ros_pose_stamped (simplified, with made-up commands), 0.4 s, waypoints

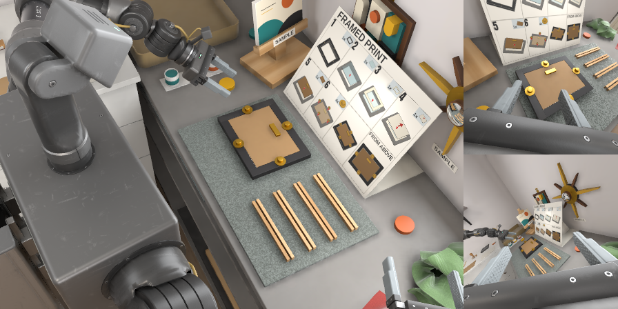R 470 -363 340, 55 82 -14, 77 -57 -27, 110. L 525 346 146, 58 -56 -59, -69 -72 -1, 66. Base. Camera 4 -521 1165, 32 51 -80, 85 -52 0
right_pose: {position: {x: 0.4705, y: -0.3630, z: 0.3395}, orientation: {x: -0.711, y: -0.258, z: -0.530, w: 0.385}}
right_gripper: {position: 0.1100}
left_pose: {position: {x: 0.5247, y: 0.3464, z: 0.1460}, orientation: {x: 0.827, y: -0.334, z: 0.420, w: 0.166}}
left_gripper: {position: 0.0658}
base: {forward: 0.0000, left: 0.0000, turn_left: 0.000}

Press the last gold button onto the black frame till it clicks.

right_pose: {position: {x: 0.4706, y: -0.3632, z: 0.3392}, orientation: {x: -0.711, y: -0.257, z: -0.529, w: 0.385}}
left_pose: {position: {x: 0.4850, y: 0.3621, z: 0.1931}, orientation: {x: 0.828, y: -0.336, z: 0.417, w: 0.167}}
base: {forward: -0.0002, left: 0.0000, turn_left: 0.000}
